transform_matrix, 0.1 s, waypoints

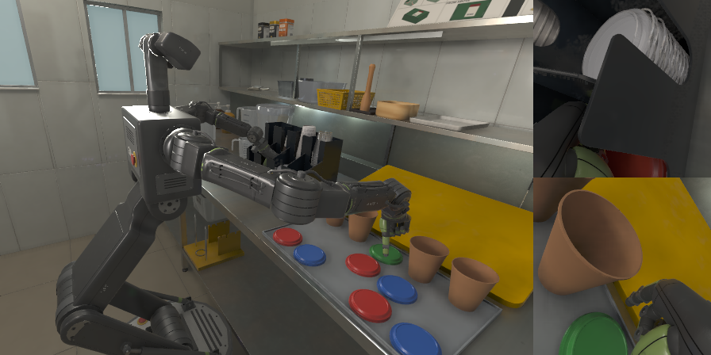R 537 -521 45, 7 -14 -99, 88 47 0, 72, tips 15 -12 123, 16 106 124, 6 44 74, -10 40 66, -22 39 60. L 588 163 23, 9 16 -98, -75 66 4, 65, tips 14 8 124, 15 -99 125, 6 -45 67, -10 -41 59, -22 -40 53. Base. Camera -198 -904 512, 54 76 -36, 83 -55 6
right matrix: -0.460 0.885 0.073 0.537 0.873 0.466 -0.144 -0.521 -0.161 -0.002 -0.987 0.045; gripper: 0.072; thumb: 0.015 -0.012 0.123; index: 0.016 0.106 0.124; middle: 0.006 0.044 0.074; ring: -0.010 0.040 0.066; little: -0.022 0.039 0.060
left matrix: -0.653 -0.752 0.088 0.588 -0.735 0.658 0.163 0.163 -0.181 0.042 -0.983 0.023; gripper: 0.065; thumb: 0.014 0.008 0.124; index: 0.015 -0.099 0.125; middle: 0.006 -0.045 0.067; ring: -0.010 -0.041 0.059; little: -0.022 -0.040 0.053
base: 0.000 0.000 0.000

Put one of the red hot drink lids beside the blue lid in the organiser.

right gripper: 0.056; thumb: 0.015 -0.001 0.126; index: 0.016 0.095 0.127; middle: 0.006 0.044 0.073; ring: -0.010 0.040 0.065; little: -0.021 0.039 0.059
left matrix: -0.653 -0.752 0.087 0.588 -0.737 0.657 0.159 0.163 -0.177 0.040 -0.983 0.022; gripper: 0.063; thumb: 0.014 0.007 0.124; index: 0.015 -0.098 0.125; middle: 0.006 -0.044 0.067; little: -0.021 -0.040 0.053
